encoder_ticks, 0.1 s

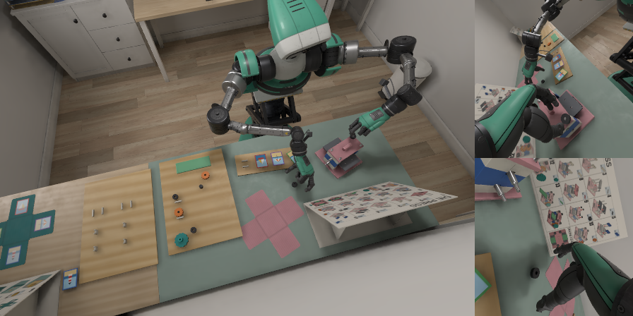R joints 102 40 -87 107 47 -76 33, 603 -107 64, 26 -38 -89, 87 50 4, 96, tips 15 -12 123, 23 106 124, 6 104 125, -10 40 66, -21 39 60. L joints 135 63 -107 101 133 -74 -49, 481 193 167, 0 0 -100, -11 99 0, 34, tips 16 -22 124, 24 -71 125, 6 -72 125, -10 -41 67, -21 -39 60. Torso joints 172. Base. Camera 886 -415 1021, -43 7 -90, 24 97 -4
3214,2504,1056,3268,2581,1185,2423,96,15,-12,123,23,106,124,6,104,125,-10,40,66,-21,39,60,3582,2766,835,3194,3564,1204,1495,34,16,-22,124,24,-71,125,6,-72,125,-10,-41,67,-21,-39,60,172,0,0,2048

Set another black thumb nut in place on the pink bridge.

3214,2504,1056,3268,2581,1185,2423,96,15,-11,123,23,105,125,7,106,125,-10,40,67,-21,39,60,3582,2765,835,3194,3564,1204,1495,34,16,-22,124,24,-71,125,6,-72,125,-10,-41,66,-21,-39,60,172,0,0,2048
